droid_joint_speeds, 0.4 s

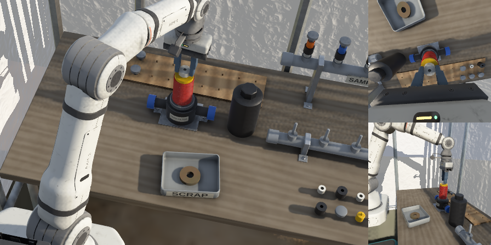R joints 21 18 93 0 69 166, 544 -182 190, -1 0 -100, 12 99 0, 29. Torso joints 371. Camera -530 -320 1354, 61 7 -79, 19 -98 6

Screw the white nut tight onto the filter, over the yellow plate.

[0.00, 0.00, -0.01, -0.01, 0.01, -0.06, 0.64, 0.000]
